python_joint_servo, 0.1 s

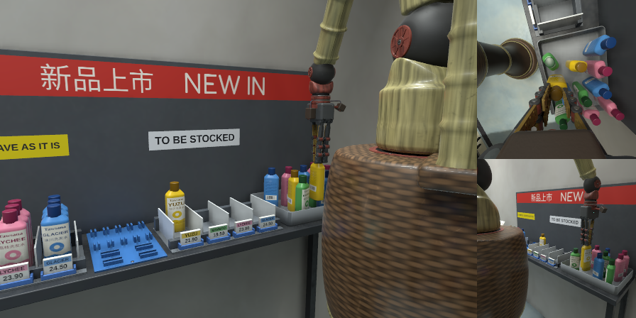R joints 46 11 39 98 0 32 -102, 379 -361 207, 0 0 -100, 83 -56 0, 25. Torso joints 417. Base. Camera -35 662 368, 58 -80 -16, -81 -59 0
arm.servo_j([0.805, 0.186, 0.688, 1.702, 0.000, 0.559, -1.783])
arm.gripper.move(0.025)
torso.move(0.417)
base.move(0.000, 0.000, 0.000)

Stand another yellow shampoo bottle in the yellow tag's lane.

arm.servo_j([0.794, 0.110, 0.633, 1.725, 0.000, 0.669, -1.754])
arm.gripper.move(0.019)
